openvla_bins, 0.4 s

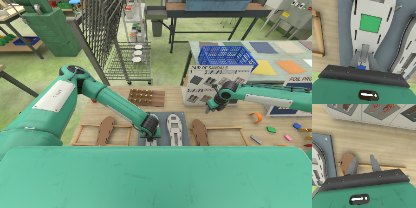R 356 47 687, 0 55 84, 96 -25 17, 38. L -30 209 646, 0 55 84, 100 0 0, 28. Base. Head 0 57. Camera 1504, 0 -55 -84

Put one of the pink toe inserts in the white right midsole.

140 120 108 128 133 136 120 120 107 109 128 128 128 121 128 128 128 128 128
